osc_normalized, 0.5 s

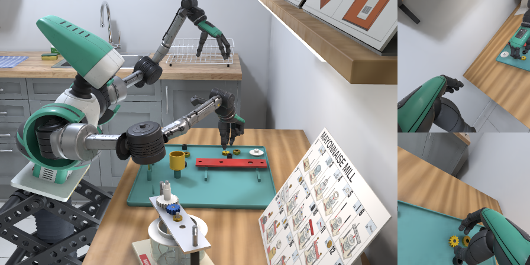R 595 55 49, 0 1 -100, 34 94 1, 30, tips 15 24 124, 23 69 126, 7 70 125, -10 40 66, -22 39 60. L 530 395 293, 0 1 -100, -94 34 1, 96, tips 15 12 123, 21 -106 124, 4 -106 125, -13 -107 122, -28 -104 102. Base. Camera 576 -1439 640, -5 94 -35, 100 5 0

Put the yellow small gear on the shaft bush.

[-0.016, 0.000, -0.096, 0.000, 0.000, 0.000, 0.36, 0.000, 0.000, 0.000, 0.000, 0.000, 0.000, 0.000, 0.000, 0.000, 0.000, 0.000, 0.000, 0.000, 0.000, 0.000, 0.000, 0.000, 0.000, 0.000, 0.000, 0.000, -1.00, 0.000, 0.000, 0.000, 0.000, 0.000, 0.000, 0.000, 0.000, 0.000, 0.000, 0.000, 0.000, 0.000, 0.000, 0.000, 0.000, 0.000, 0.000]
